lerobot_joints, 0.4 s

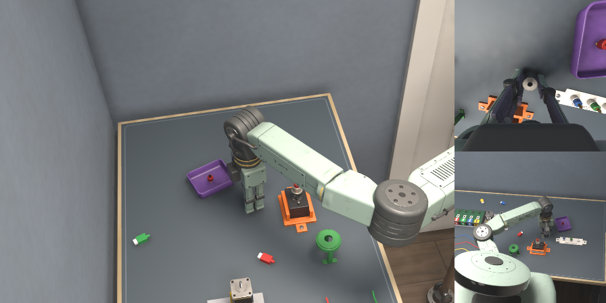R joints -35 101 91 94 80 89 110, 752 -114 23, 0 0 -100, 19 -98 0, 24. Torso joints 588. Base. Camera 894 790 1190, -7 -67 -74, -98 19 -8
{"j1.pos": -35.3, "j2.pos": 100.6, "j3.pos": 90.6, "j4.pos": 94.4, "j5.pos": 79.7, "j6.pos": 88.6, "j7.pos": 110.4, "grip.pos": 20, "t1.pos": 587.6, "forward.pos": 0.0, "left.pos": 0.0, "turn_left.pos": 0.0}

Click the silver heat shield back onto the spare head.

{"j1.pos": -35.3, "j2.pos": 104.6, "j3.pos": 86.4, "j4.pos": 92.3, "j5.pos": 75.5, "j6.pos": 92.9, "j7.pos": 111.4, "grip.pos": 0, "t1.pos": 587.7, "forward.pos": 0.0, "left.pos": 0.0, "turn_left.pos": 0.0}
